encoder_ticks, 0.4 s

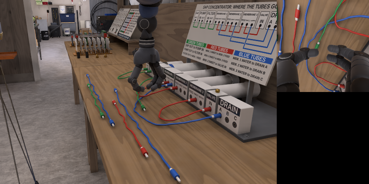R joints 88 70 -108 111 -72 -8 129, 617 -509 76, 0 0 -100, 100 0 0, 22, tips 0 -23 158, 15 22 160, -15 22 160. Torso joints 833. Base. Camera 63 -1278 391, 53 79 -32, 83 -56 0
3054,2847,824,3305,1226,1961,3518,22,0,-23,158,15,22,160,-15,22,160,833,0,0,2048

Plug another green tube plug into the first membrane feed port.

3041,2884,829,3309,1232,1955,3563,22,0,-24,158,15,21,160,-15,21,160,833,0,0,2048
